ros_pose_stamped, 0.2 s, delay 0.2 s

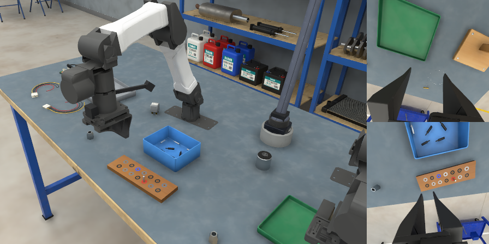R 401 -284 118, 1 3 -100, 11 99 3, 24. L 398 294 114, -5 0 -100, 0 100 0, 75. Camera 896 277 606, -69 -50 -53, -60 80 2
right_pose: {position: {x: 0.4007, y: -0.2836, z: 0.1177}, orientation: {x: 0.055, y: 0.998, z: 0.017, w: 0.003}}
right_gripper: {position: 0.0244}
left_pose: {position: {x: 0.3978, y: 0.2935, z: 0.1140}, orientation: {x: -0.001, y: -1.000, z: 0.001, w: 0.023}}
left_gripper: {position: 0.0750}

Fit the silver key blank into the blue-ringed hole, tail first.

right_pose: {position: {x: 0.4212, y: -0.2233, z: 0.0962}, orientation: {x: 0.141, y: 0.990, z: 0.019, w: 0.017}}
